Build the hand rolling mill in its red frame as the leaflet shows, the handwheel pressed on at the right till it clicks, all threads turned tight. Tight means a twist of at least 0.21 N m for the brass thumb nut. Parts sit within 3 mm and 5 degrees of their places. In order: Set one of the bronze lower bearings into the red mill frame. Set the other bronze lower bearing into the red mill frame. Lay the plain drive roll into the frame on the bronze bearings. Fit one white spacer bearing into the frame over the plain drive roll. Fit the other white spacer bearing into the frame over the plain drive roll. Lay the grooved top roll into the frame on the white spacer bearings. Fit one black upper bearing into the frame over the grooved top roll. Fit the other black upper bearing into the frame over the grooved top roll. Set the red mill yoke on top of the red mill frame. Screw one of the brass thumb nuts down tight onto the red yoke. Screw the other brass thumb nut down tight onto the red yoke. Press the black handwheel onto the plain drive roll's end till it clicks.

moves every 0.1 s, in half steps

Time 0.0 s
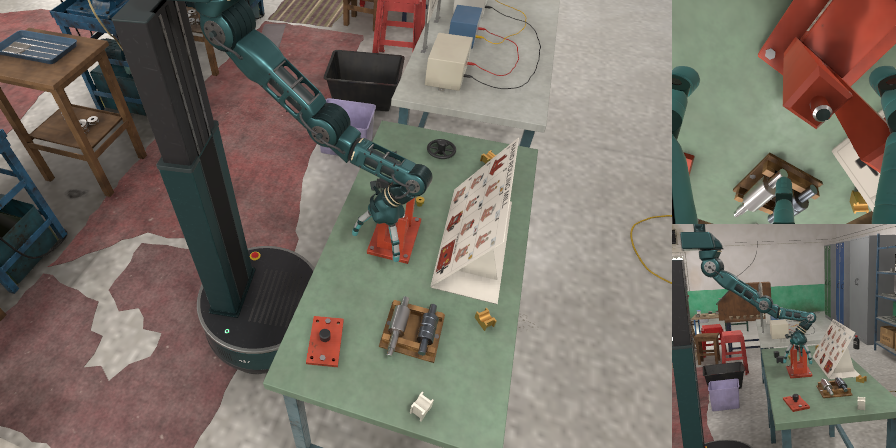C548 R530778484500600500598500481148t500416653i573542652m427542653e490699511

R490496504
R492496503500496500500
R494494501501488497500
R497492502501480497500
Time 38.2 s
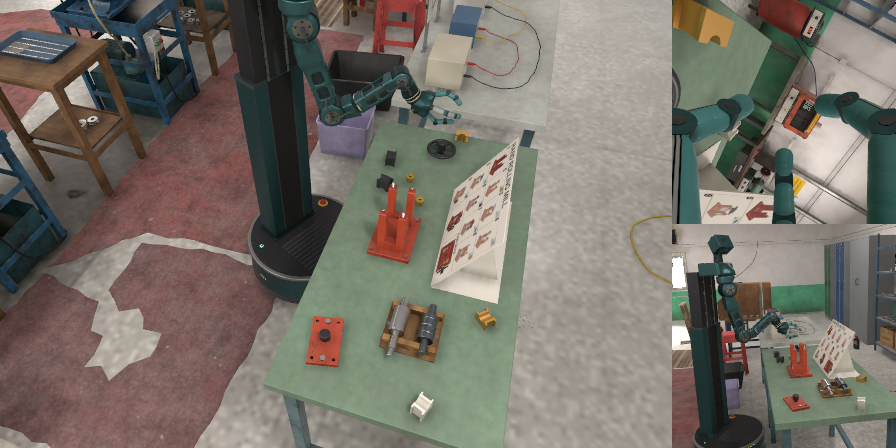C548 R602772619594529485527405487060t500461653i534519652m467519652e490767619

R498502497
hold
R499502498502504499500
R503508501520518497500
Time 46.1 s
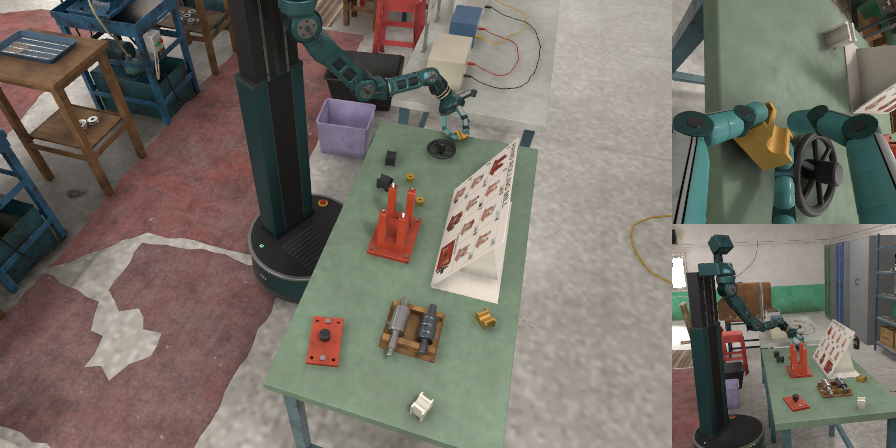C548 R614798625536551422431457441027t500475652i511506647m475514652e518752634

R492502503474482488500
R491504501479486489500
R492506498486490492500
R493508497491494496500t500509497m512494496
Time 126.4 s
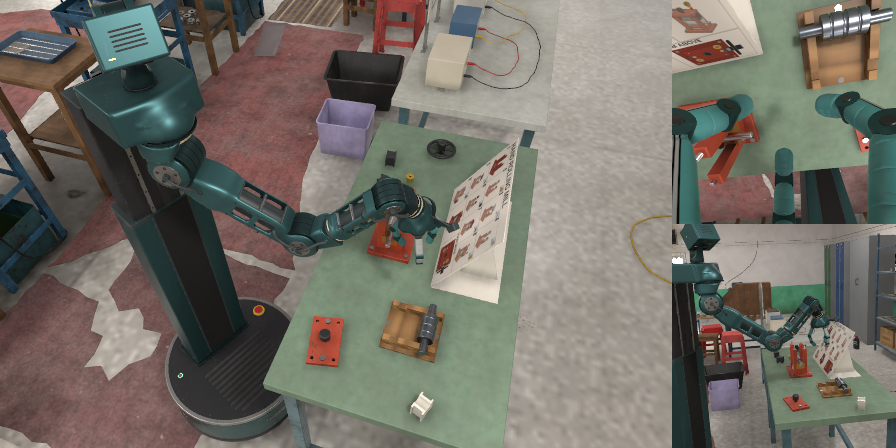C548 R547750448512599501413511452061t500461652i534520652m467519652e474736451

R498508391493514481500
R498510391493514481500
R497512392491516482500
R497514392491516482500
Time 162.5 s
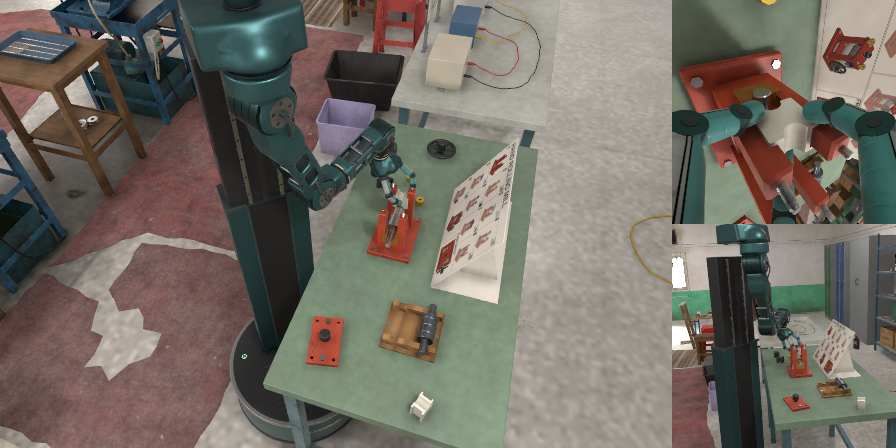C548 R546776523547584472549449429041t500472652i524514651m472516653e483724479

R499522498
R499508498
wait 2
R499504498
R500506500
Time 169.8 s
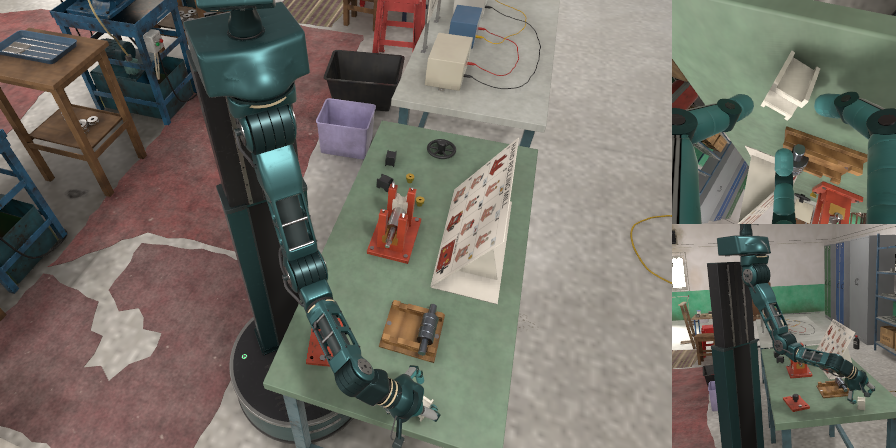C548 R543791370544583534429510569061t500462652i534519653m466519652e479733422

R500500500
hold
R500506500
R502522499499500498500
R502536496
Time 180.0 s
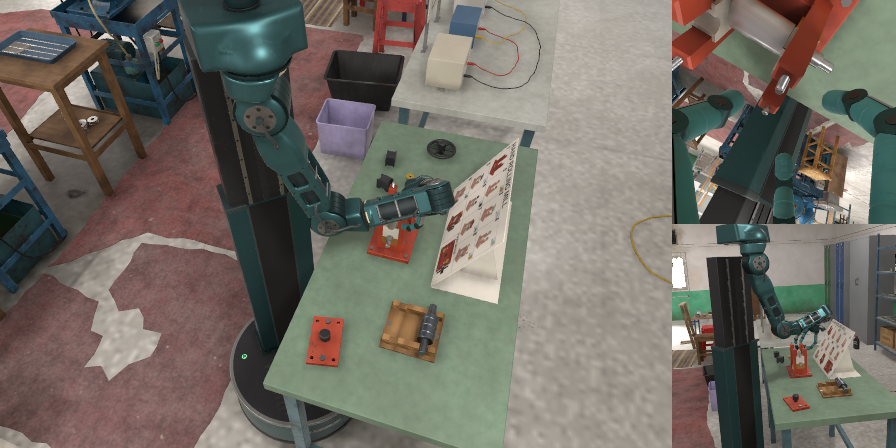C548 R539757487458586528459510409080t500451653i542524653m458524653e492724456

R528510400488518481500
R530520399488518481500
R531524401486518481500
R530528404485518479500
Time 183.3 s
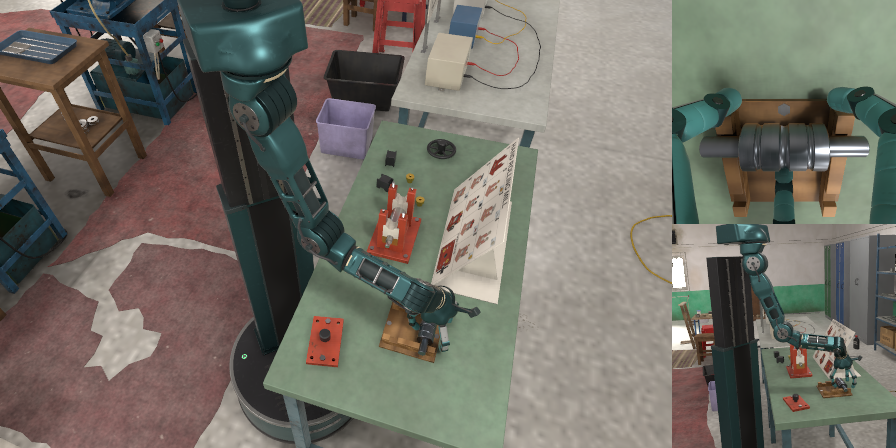C548 R561798419510599497424505435083t500452653i543525653m456526653e488724442

Rt500505500i496497500
Rt500505500i496497500
Rt500505500i496497500
Rt500505500i495497500
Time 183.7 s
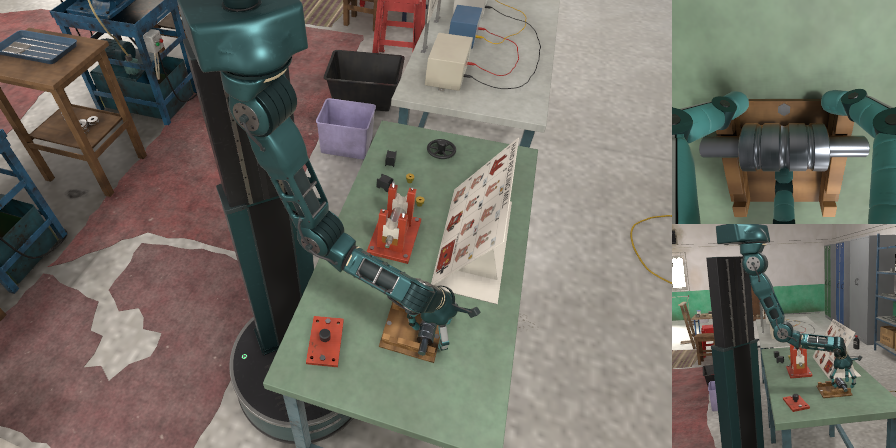C548 R561798419510599496424505435075t500458653i538522653m455526653e488724442

Rt500505500i495497500
Rt500505500i495497500
Rt500506500i495497500
Rt500506500i495497500
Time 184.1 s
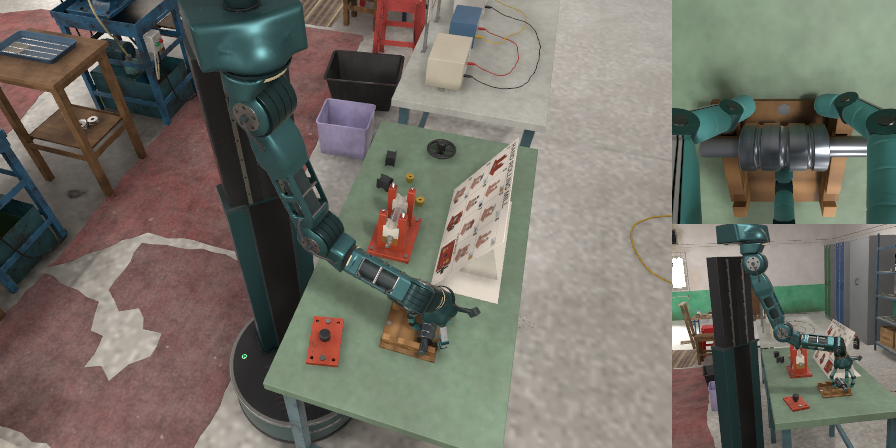C548 R561798419510599496424505435067t500464653i533519653m455526653e488724442

Rt500506500i495497500
Rt500506500i495497500
Rt500506500i495497500
Rt500505500i495497500
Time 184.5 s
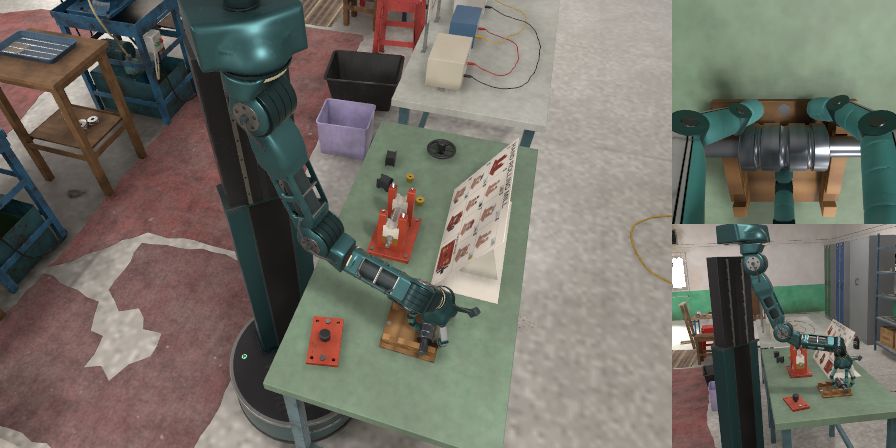C548 R561798419510599496424506435057t500472653i527516653m455526653e488724442

Rt500505500i495497500
Rt500505500i495497500
Rt500505500i495497500
Rt500505500i495497500
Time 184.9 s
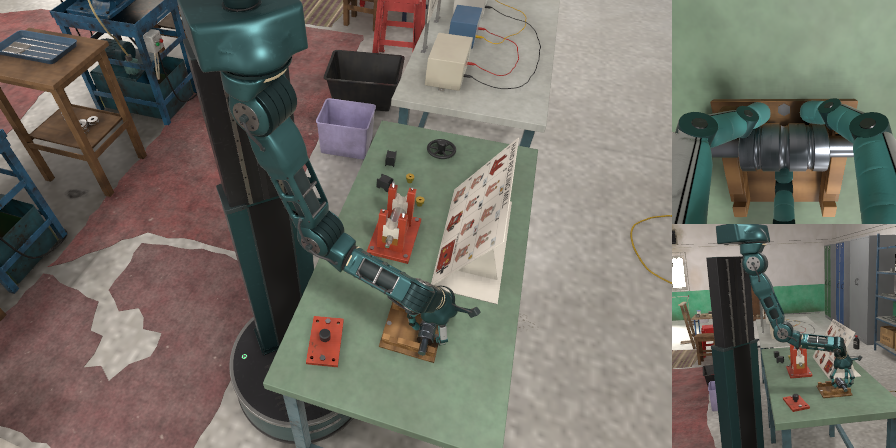C548 R561798419510599496424506435049t500478653i521512653m455526653e488724442

Rt500505500i495497500
Rt500505500i495497500
Rt500505500i495497500
Rt500506500i495497500
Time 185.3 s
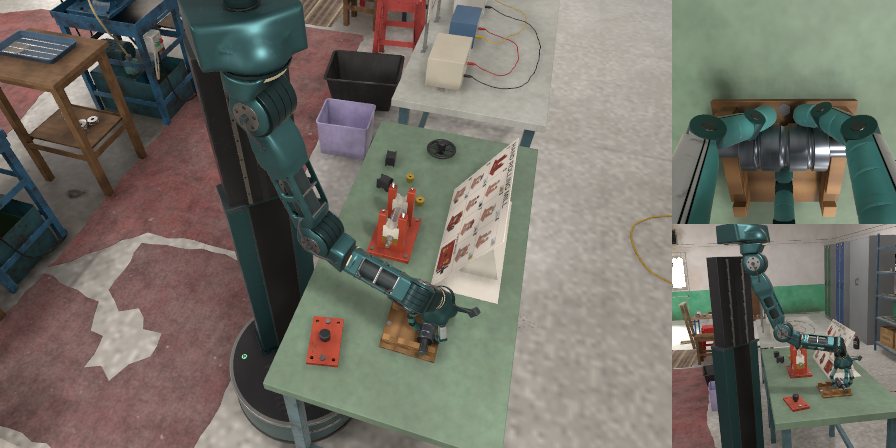C548 R561798419510599496424506435040t500484653i516509653m455526653e488724442

Rt500506500i495497500
Rt500506500i495497500
Rt500506500i494497500
Rt500506499i494497499
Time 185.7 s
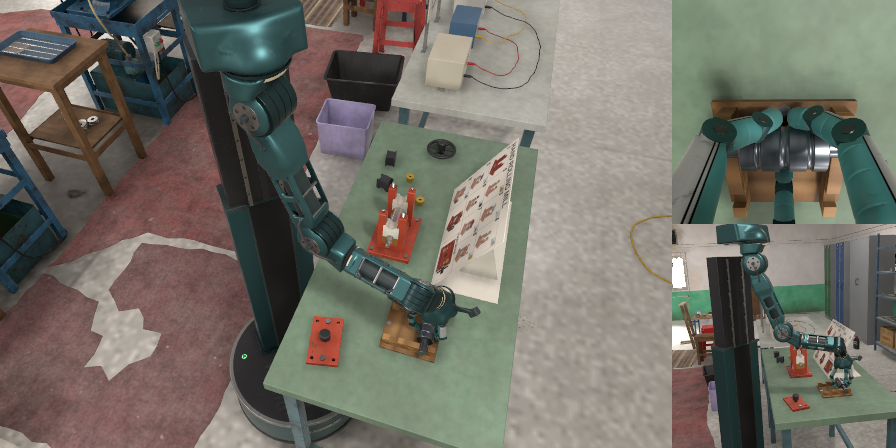C548 R561798419510599496424506435033t500489653i511506653m455526653e488724442

Rt500506499i494496499
Rt500508496i491495494m509495499
Rt500518488i478487483m526485494
Rt500528479i467481468m540477485
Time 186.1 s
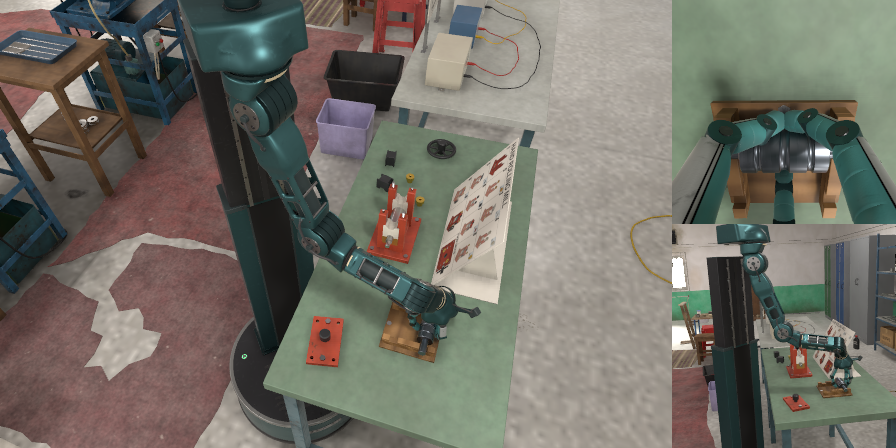C548 R562799419510599496424505435026t500494652i506503652m456525652e488724442

Rt500529478i466480466m543475483
hold
Rm542476483
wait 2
R498478501
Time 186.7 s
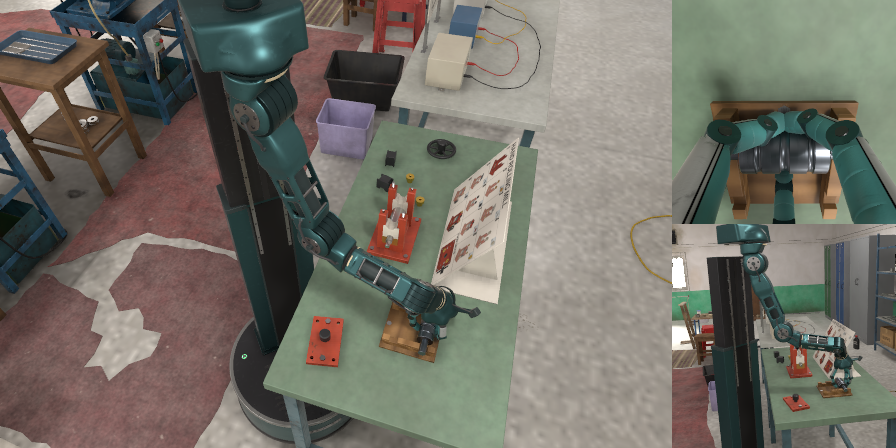C548 R561799419510599496424505435024t500494651i505503651m457525652e488724442

R497456499
R491438494501506502500
R482430483501514506500
R464422468504522510500
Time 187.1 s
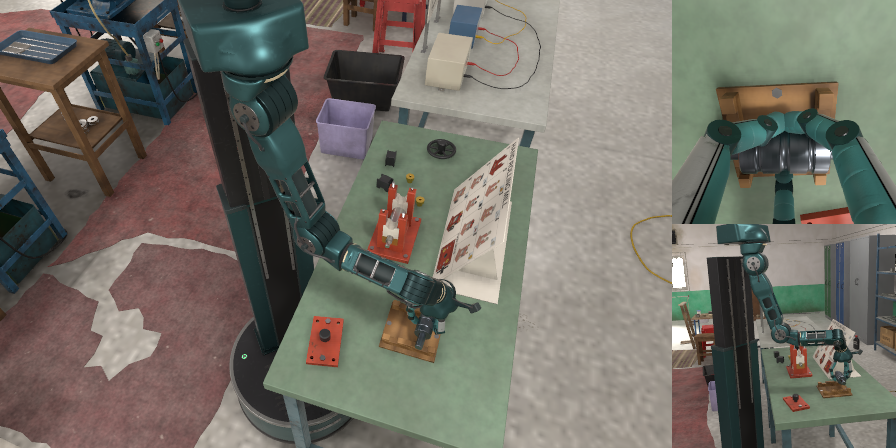C548 R558787416508600497420504440024t500494651i505503651m457525652e485725444

R450424453505530511500
R438432445508534514500
R434440442508534514500
R432440439508534514500
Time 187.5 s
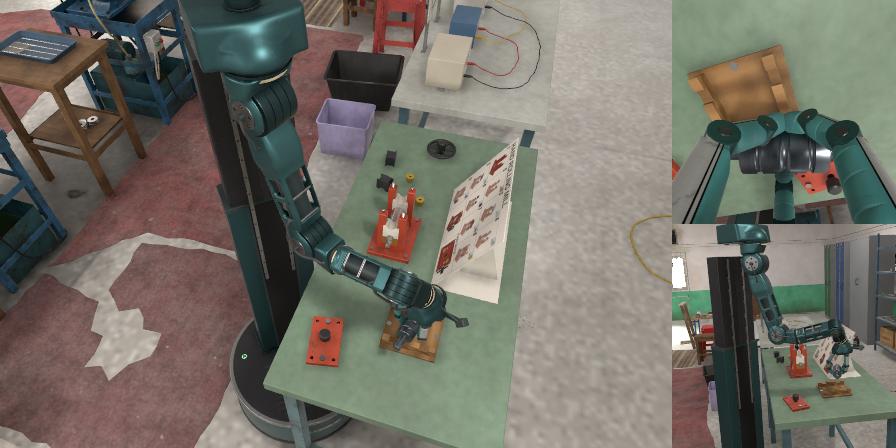C548 R547775406500600501409500458024t500494651i505503651m457525652e481726442

R430442440510536513500
R432442439510536513500
R431444437510536513500
R431444437512534512500
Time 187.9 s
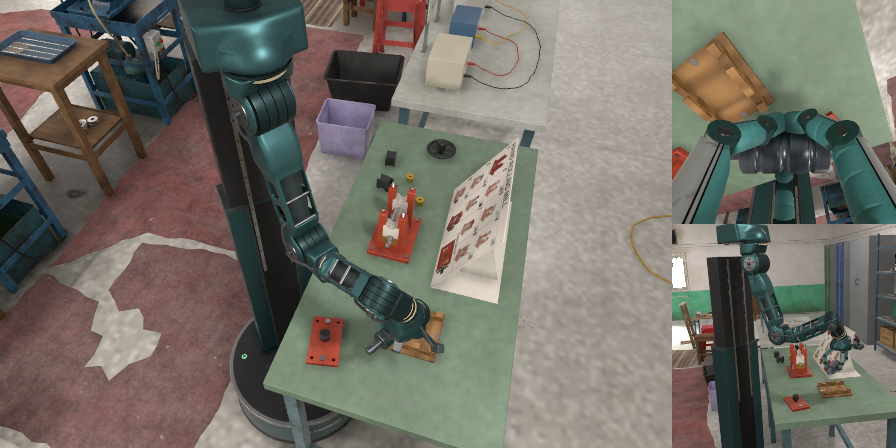C548 R530763392493599510401494486024t500494651i505503651m457525652e480725436

R431444437514534510500
R435448441512532509500
R442454449510528508500
R455462462509522506500
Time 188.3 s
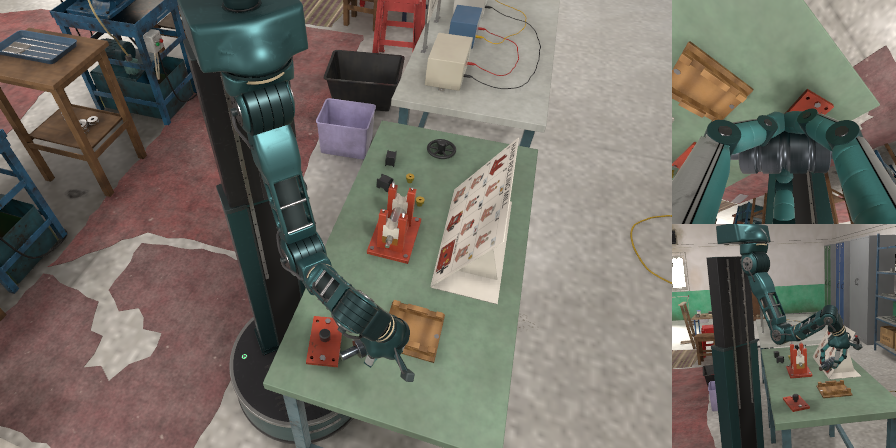C548 R517754381491598520401490508024t500494651i505503651m457525652e478722427

R470472474507516503500
R485482488504508502500
R493490497
hold
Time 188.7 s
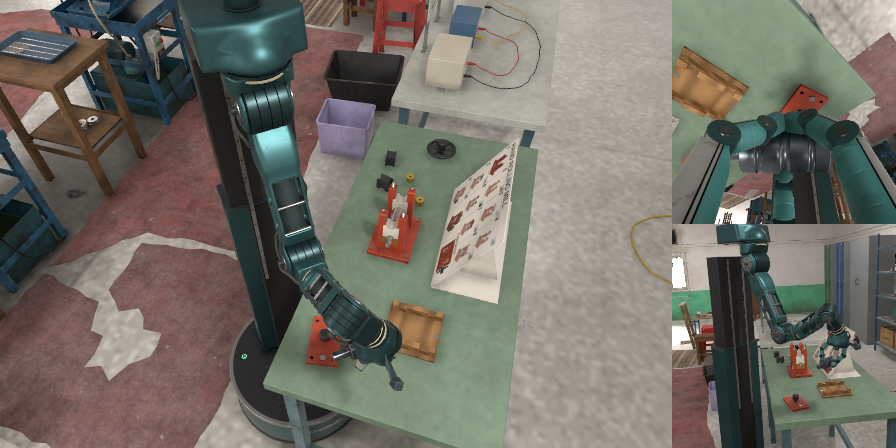C548 R514752378492597522401489513024t500494651i505503651m457525652e478721423

hold
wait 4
R499494503503500501500
hold
R498492501
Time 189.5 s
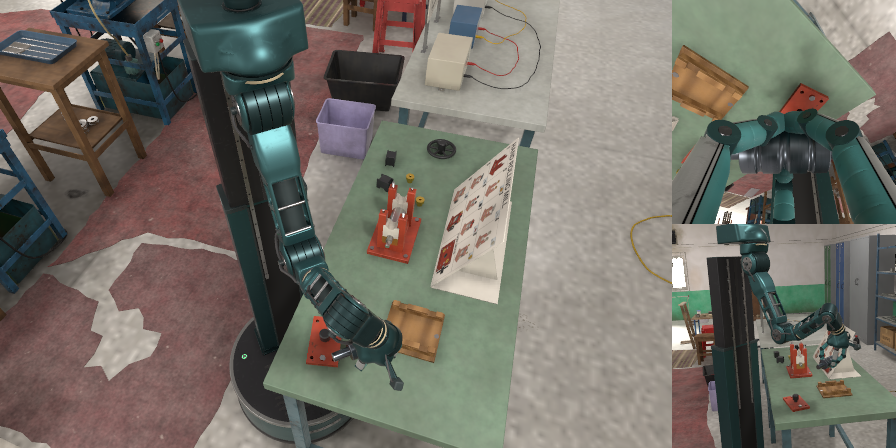C548 R514752378491597522401488512024t500494651i505503651m457525652e478721423

hold
B497500500
B487500501
B473500502
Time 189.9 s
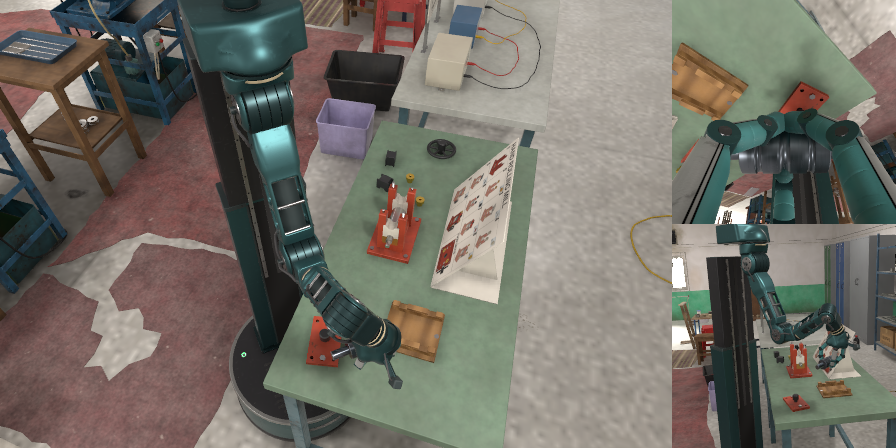C548 R513752379491597523401488512024t500494651i505503651m457525652e477721425

B460500503
B449500503
B442500503
B438500504
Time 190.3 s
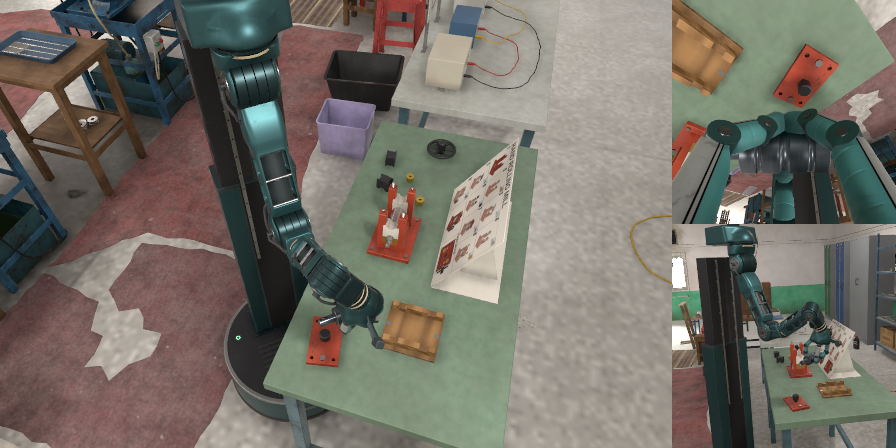C548 R505752403491597522401488512024t500494651i505503651m457525652e470721444

B438500505
B442500505
B450500504
B460500501
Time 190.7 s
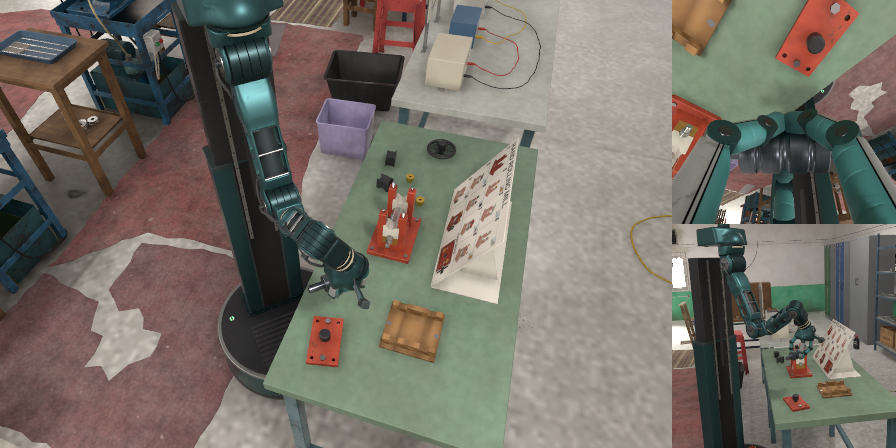C548 R498752425491597522401488510024t500494651i505503651m457525652e460721467

B472500500
B487500501
B497500505
B501500513
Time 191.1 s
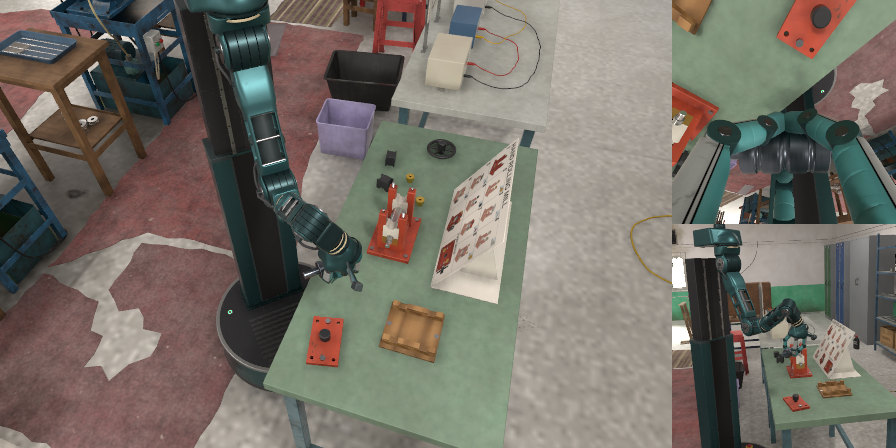C548 R497751432490597521401488509024t500494651i505503651m457525652e457721474

B502500525
B501500536
R496490512 B500500546
R504490521 B500500555
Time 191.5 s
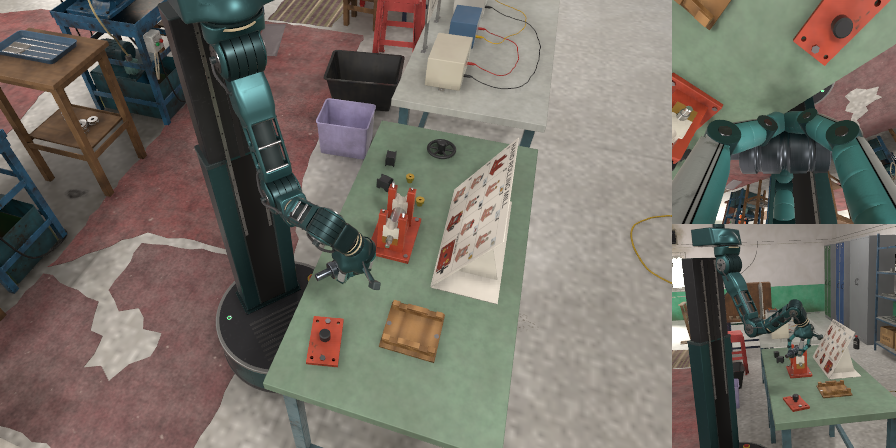C548 R505752435489597522401489498024t500494651i505503651m457525652e462721476

B500500564
B500500570
B499500574
B499500577
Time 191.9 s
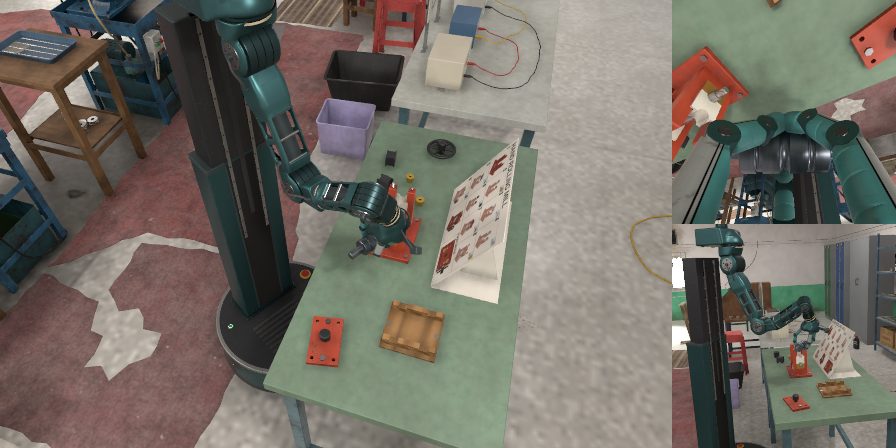C548 R525752456483597518403488477024t500494651i505503651m457525652e472721484

R486492497 B500500580
B500500581
B500500579
B500500577
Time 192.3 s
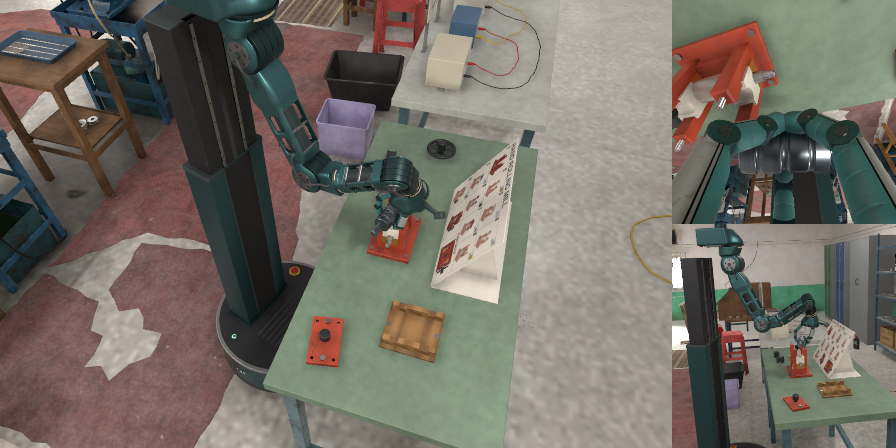C548 R538752477480597514411488455024t500494651i505503651m457525652e481721494

B501500572
B500500566
B500500558
R492492503 B500500549
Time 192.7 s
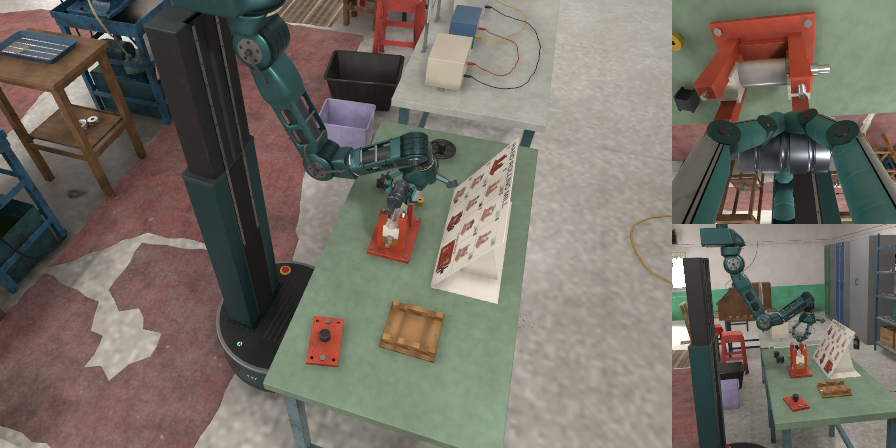C548 R545752499478597509421488439024t500494651i505503651m457525652e486722504

B500500539
R496494490 B500500528
B500500517
R497494499
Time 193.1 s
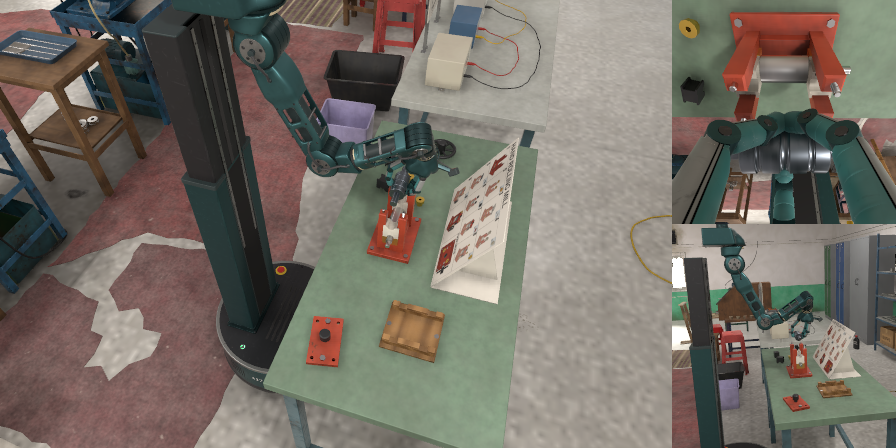C548 R547752506477597508426488434024t500494651i505503651m457525652e488722509

hold
hold
hold
hold
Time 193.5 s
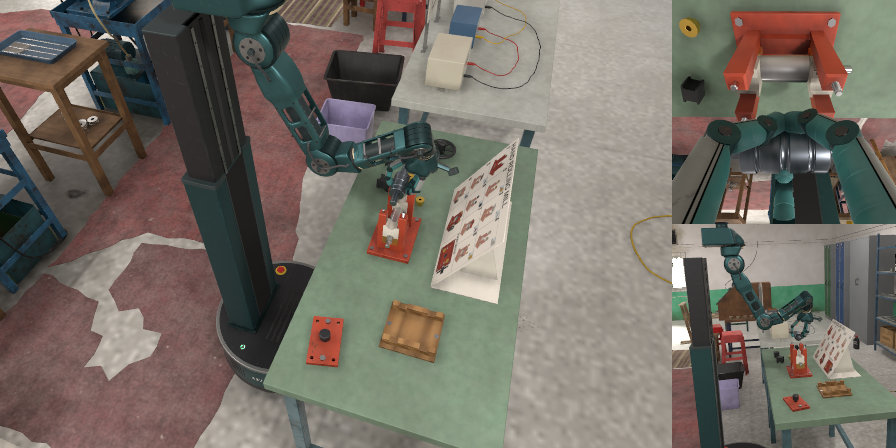C548 R547752506477597508426488434024t500494651i505503651m457525652e488722509

hold
hold
hold
hold
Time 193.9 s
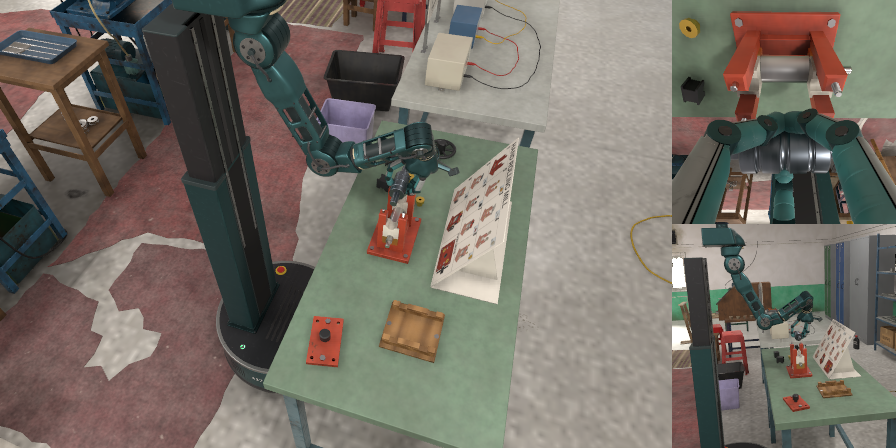C548 R547752506477597508426488434024t500494651i505503651m457525652e488722508

hold
R497506499
R497520499
R498526501
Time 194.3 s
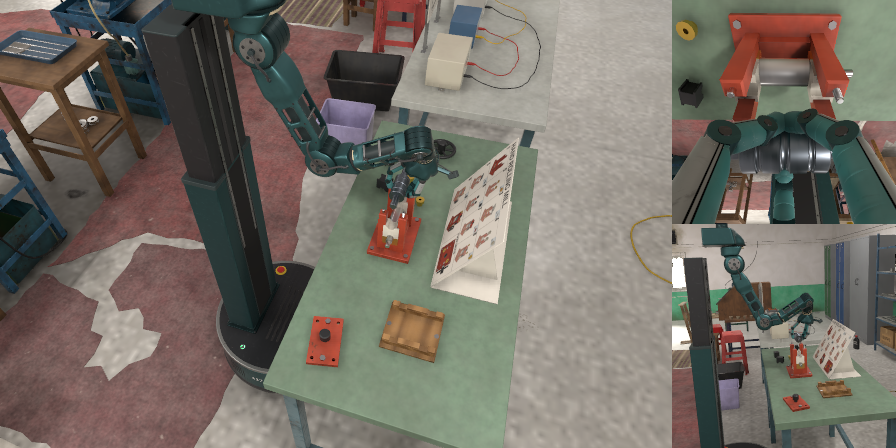C548 R547755506477597508426488434024t500494651i505503651m457525652e487722509

R498522501
R497510502
hold
hold
hold
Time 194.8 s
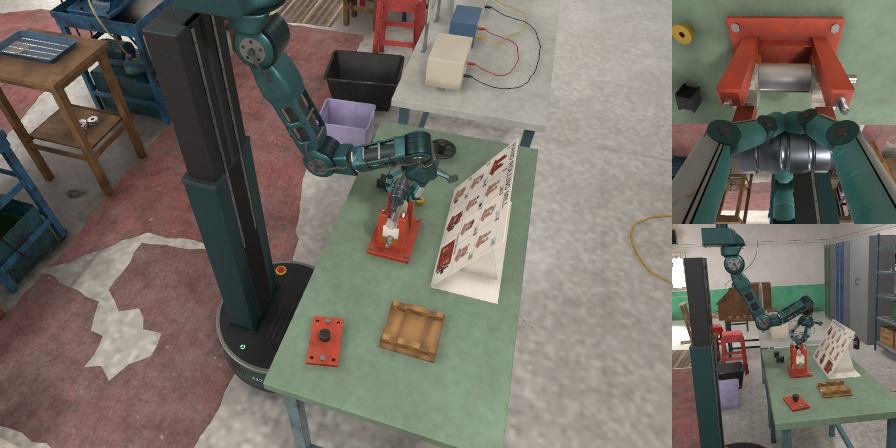C548 R547758506477597508426488434024t500494651i505503651m457525652e486722509

hold
R496494500
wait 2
R494508501498502501500
R494526501
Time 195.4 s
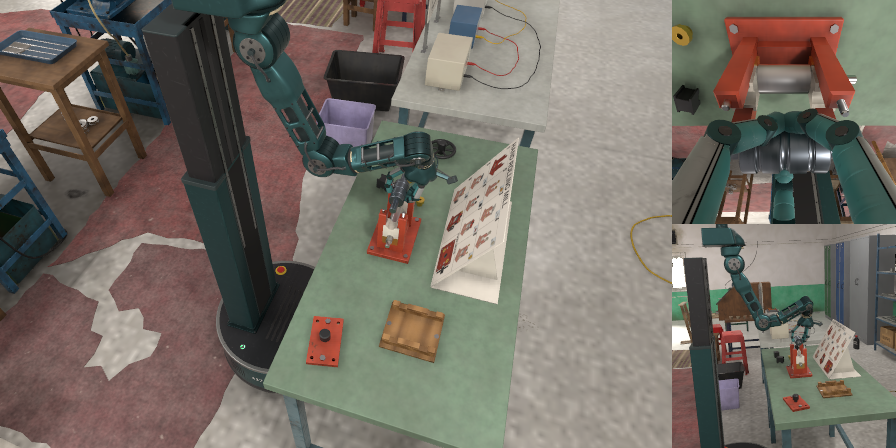C548 R547759506477597508426488434024t500494651i505503651m457525652e485723509

R494538501
R494540501
R494536501
R497528502
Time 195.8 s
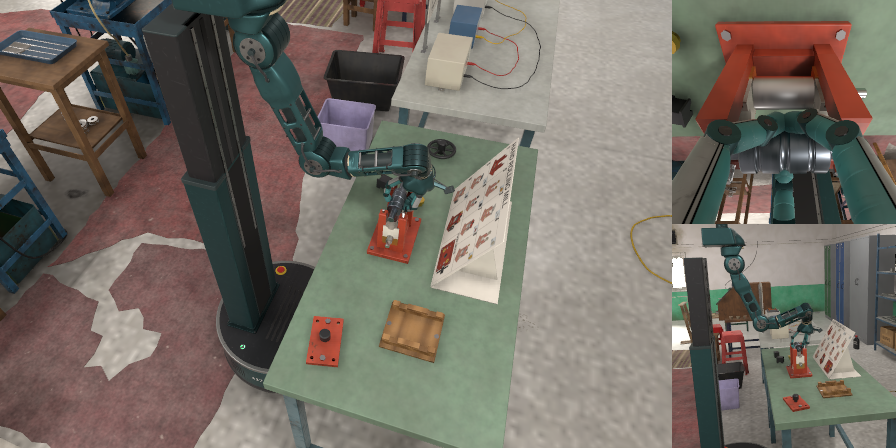C548 R547769506477597508426488434024t500494651i505503651m457525652e483724510

R498514501
hold
hold
R496492500
R496494500
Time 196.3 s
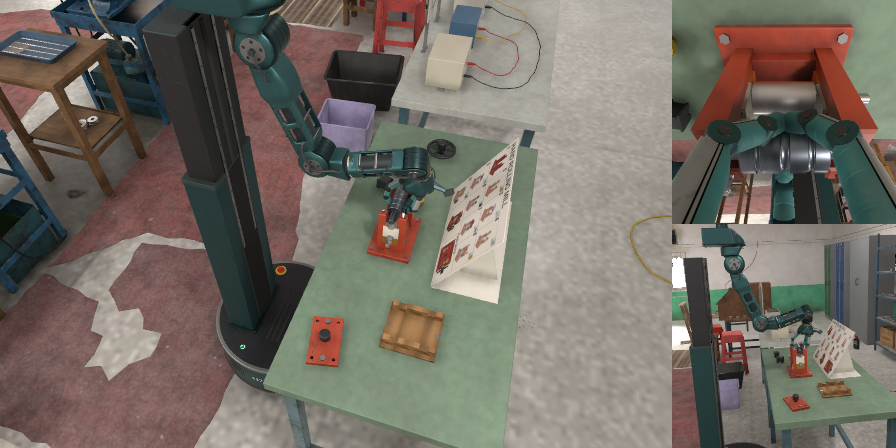C548 R547771506477597507426488434024t500494651i505503651m457525652e482724510

R496500500499500503500
R496508500
R497514502
R497516502
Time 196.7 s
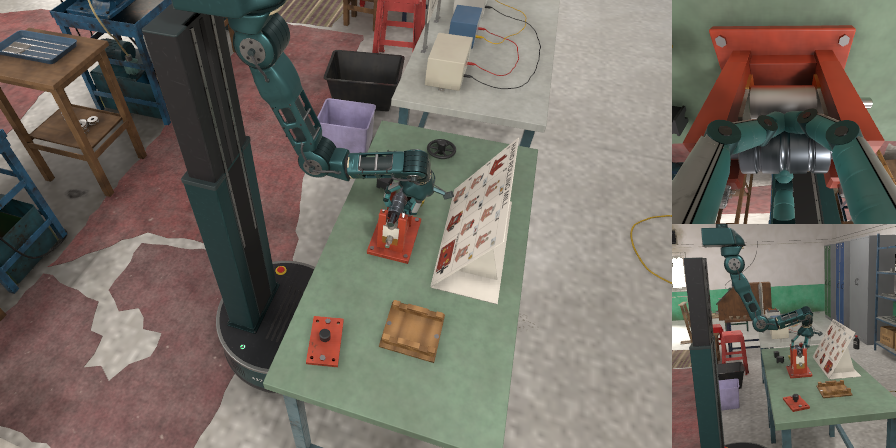C548 R547774506477597507426487434024t500494651i505503651m457525652e482724510

R497518502
R496518500
R496508500
hold
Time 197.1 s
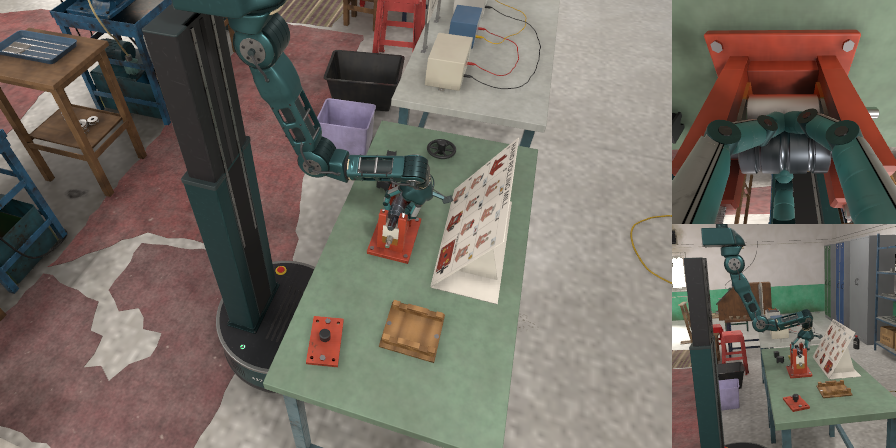C548 R547778506476597507426487434024t500494651i505503651m457525652e482724511

hold
R494500501500500500500i467481468
Rt500518487i476486479m538478488
Rt500499496i497498494m530483495
Rt500485501i512507501m524486500
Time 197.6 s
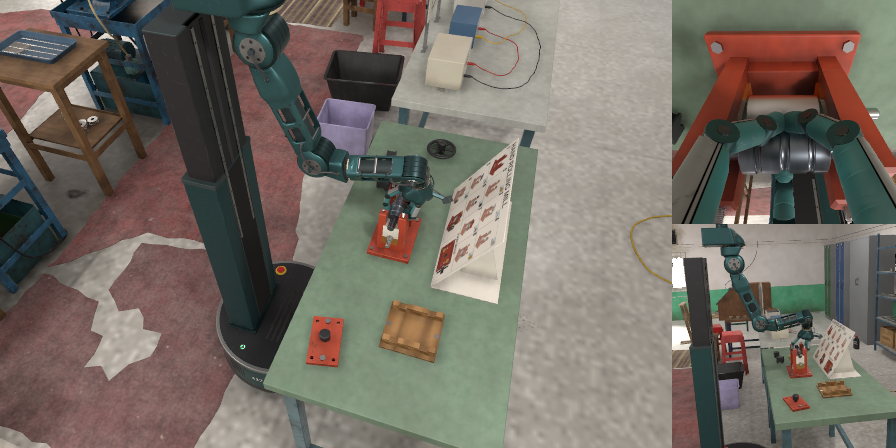C548 R547778506477597507426487434025t500493651i506503651m457525653e482724511

Rt500483502i515509502m525486500
Rt500483503i516509503m529483497
R500496500t500489501i511506501m530483494
R502480499i509505501m532482491
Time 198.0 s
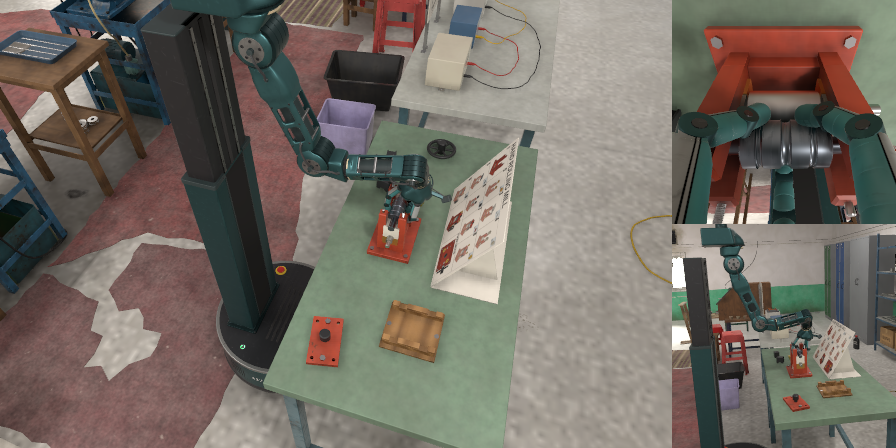C548 R546778506476597507426487434041t500477652i518510652m462522657e482724511

R501454497t500501500i499500500m520488493
R501426497t500508498i492496498m521488492
R499408498t500510497i490494496m522487491
R496408505499500498500t500501499i498499499m506497497
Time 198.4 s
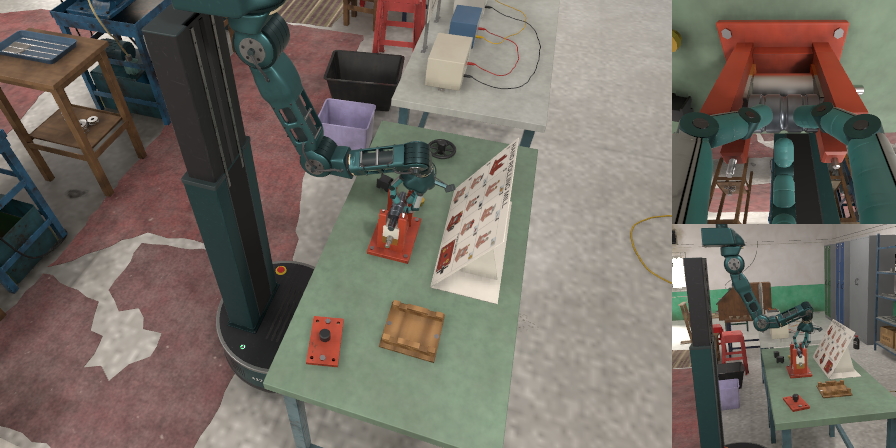C548 R547764506477597507426487434021t500481651i514508650m481511650e484723510

R498416515499498498500t500486502i513508502m490506502
R502450553500496496500t500477502i522513503m482511503
R502486591497492492500t500481501i520512502m484509502
R495516609497490492500
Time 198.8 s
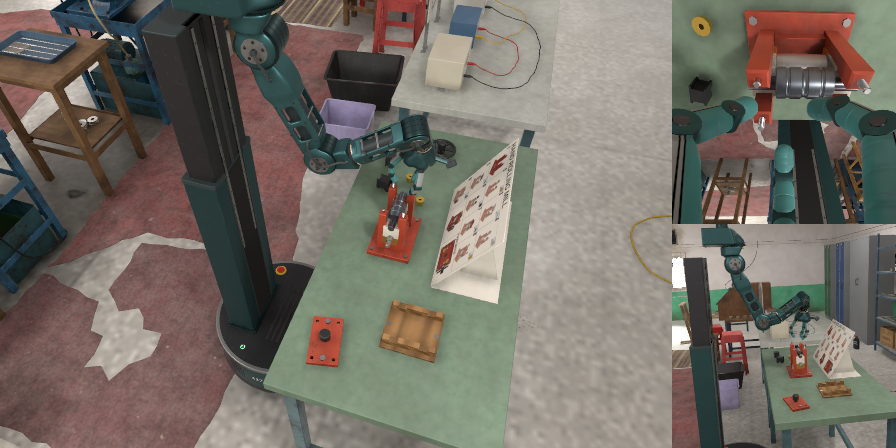C548 R547753513479598506427489433050t500465652i527516652m471517652e485723513

R487530609498490489500
R481542603498490489500m498501500
R478552598498490489500
R473558594499490491500
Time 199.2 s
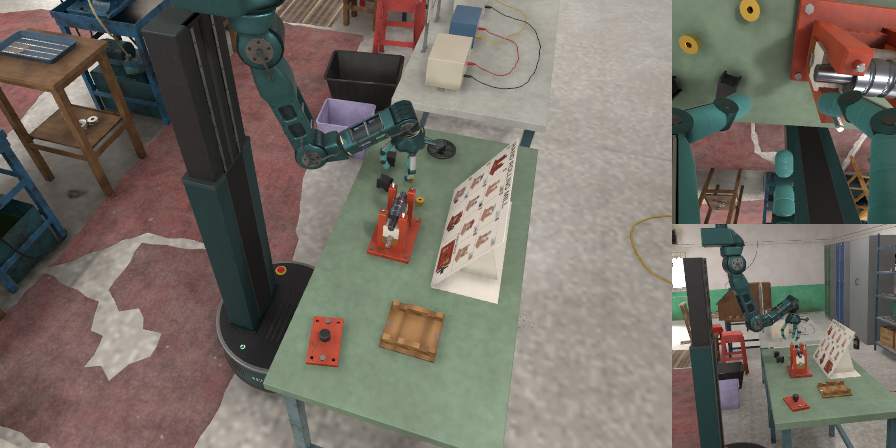C548 R545761538487599502432492427065t500459652i536521652m465520652e477726521

R469564587501490490500
R466572582500490488500
R465578573500490488500
R469584559501490490500
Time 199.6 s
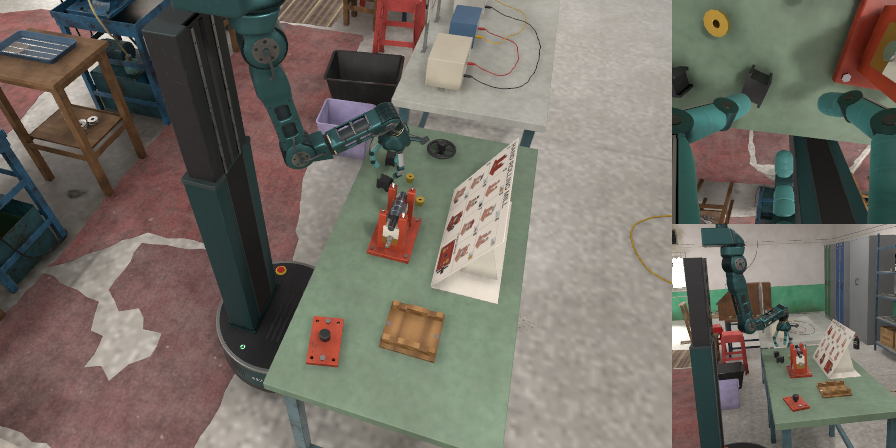C548 R539776556494600500438496422066t500459652i536521652m464521652e467728523

R473584545501492490500
R482570525500494493500
R490552511501496494500
R498528504502498496500
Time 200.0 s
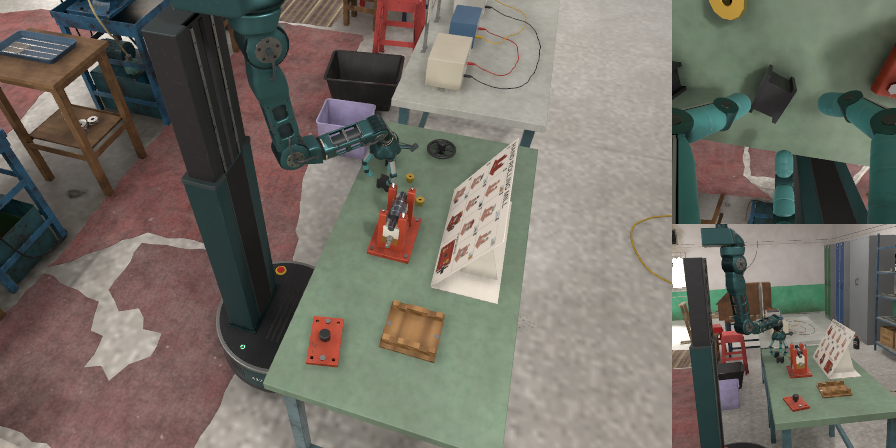C548 R535790562499600499442499419066t500459652i536521652m464521652e463729523

hold
R497502499
hold
hold
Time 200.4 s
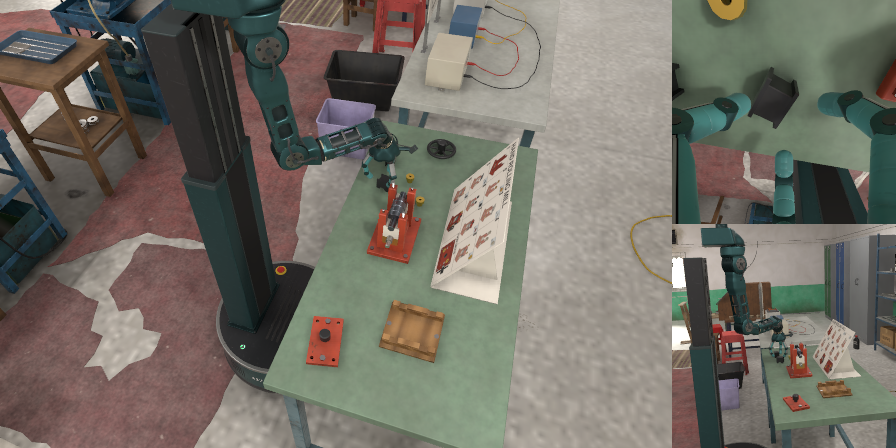C548 R535792562500600500442500419066t500459652i536521652m464521652e462729523

hold
hold
R500502500
hold
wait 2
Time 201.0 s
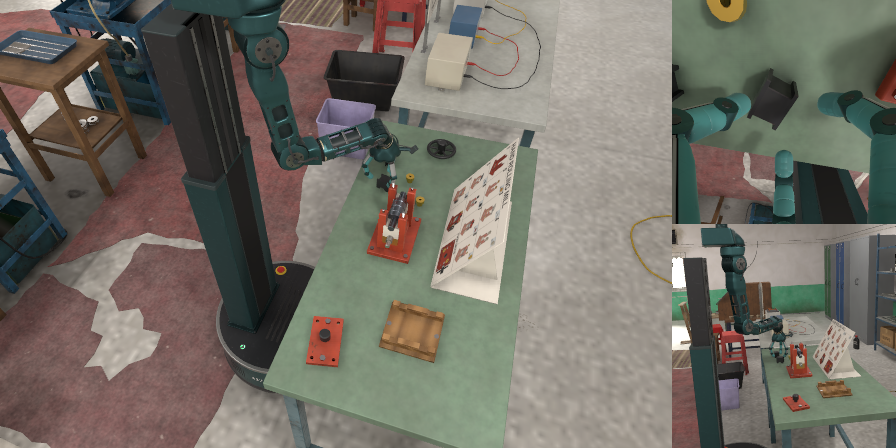C548 R535792562500600500442500419066t500459652i536521652m464521652e462729523

R497514502
R498530501
R499534503499498498500
R499530503
